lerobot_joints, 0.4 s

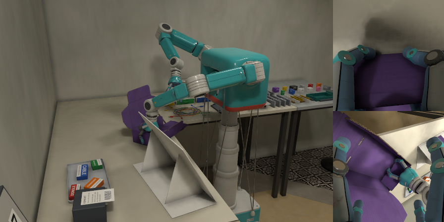R joints 114 51 -110 135 62 -31 88, 348 -42 1028, 24 49 -84, 74 47 48, 126, tips 0 -73 123, 73 0 123, 0 73 123, -73 0 123. L joints 85 25 -102 67 94 -57 -129, 538 98 838, 9 -2 -100, 99 -14 10, 56, tips 0 36 124, 34 0 124, 0 -34 122, -36 0 124. Torso joints 485. Base. Camera 888 1508 1538, -28 -90 -34, -95 31 -1
{"right_j1.pos": 114.4, "right_j2.pos": 50.6, "right_j3.pos": -110.0, "right_j4.pos": 134.8, "right_j5.pos": 62.1, "right_j6.pos": -31.5, "right_j7.pos": 87.6, "right_grip.pos": 100, "right_thumb_x.pos": 0.0, "right_thumb_y.pos": -72.7, "right_thumb_z.pos": 123.1, "right_index_x.pos": 72.6, "right_index_y.pos": 0.0, "right_index_z.pos": 123.0, "right_middle_x.pos": 0.0, "right_middle_y.pos": 72.6, "right_middle_z.pos": 123.0, "right_ring_x.pos": -72.8, "right_ring_y.pos": 0.0, "right_ring_z.pos": 123.0, "left_j1.pos": 84.6, "left_j2.pos": 24.8, "left_j3.pos": -101.8, "left_j4.pos": 67.0, "left_j5.pos": 94.3, "left_j6.pos": -57.3, "left_j7.pos": -128.8, "left_grip.pos": 44, "left_thumb_x.pos": 0.0, "left_thumb_y.pos": 35.9, "left_thumb_z.pos": 123.6, "left_index_x.pos": 34.0, "left_index_y.pos": 0.0, "left_index_z.pos": 123.5, "left_middle_x.pos": 0.0, "left_middle_y.pos": -33.5, "left_middle_z.pos": 122.4, "left_ring_x.pos": -36.0, "left_ring_y.pos": 0.0, "left_ring_z.pos": 123.6, "t1.pos": 484.9, "forward.pos": 0.0, "left.pos": 0.0, "turn_left.pos": 0.0}

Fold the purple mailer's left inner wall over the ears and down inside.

{"right_j1.pos": 110.8, "right_j2.pos": 47.1, "right_j3.pos": -106.7, "right_j4.pos": 135.8, "right_j5.pos": 83.1, "right_j6.pos": -49.9, "right_j7.pos": 75.0, "right_grip.pos": 100, "right_thumb_x.pos": 0.0, "right_thumb_y.pos": -72.5, "right_thumb_z.pos": 122.6, "right_index_x.pos": 72.5, "right_index_y.pos": 0.0, "right_index_z.pos": 123.0, "right_middle_x.pos": 0.0, "right_middle_y.pos": 72.6, "right_middle_z.pos": 123.0, "right_ring_x.pos": -73.2, "right_ring_y.pos": 0.0, "right_ring_z.pos": 123.2, "left_j1.pos": 84.7, "left_j2.pos": 24.7, "left_j3.pos": -101.8, "left_j4.pos": 66.8, "left_j5.pos": 94.4, "left_j6.pos": -57.6, "left_j7.pos": -128.8, "left_grip.pos": 43, "left_thumb_x.pos": 0.0, "left_thumb_y.pos": 33.8, "left_thumb_z.pos": 123.3, "left_index_x.pos": 32.6, "left_index_y.pos": 1.0, "left_index_z.pos": 123.0, "left_middle_x.pos": 0.0, "left_middle_y.pos": -33.4, "left_middle_z.pos": 123.1, "left_ring_x.pos": -33.8, "left_ring_y.pos": 1.0, "left_ring_z.pos": 123.3, "t1.pos": 484.5, "forward.pos": -0.1, "left.pos": 0.0, "turn_left.pos": 0.0}
